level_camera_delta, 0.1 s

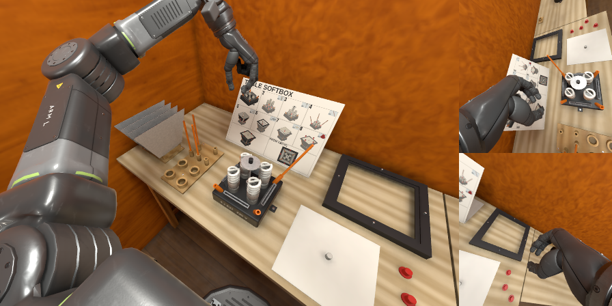R 439 253 144, 0 100 0, 72 0 70, 20, tips 15 29 124, 24 64 125, 6 64 125, -10 40 66, -21 40 59. L 21 231 498, -17 99 -1, -99 -17 1, 19, tips 15 -29 124, 24 -64 125, 7 -64 125, -10 -40 66, -21 -39 60. Base. Head 30 43. Camera 1394, -1 71 70, 100 2 0

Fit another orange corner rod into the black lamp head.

Rt500500500r500500500l500500499 L438518517500503494499t500500500i500500500m500500500r500500501l500500500 B500500500
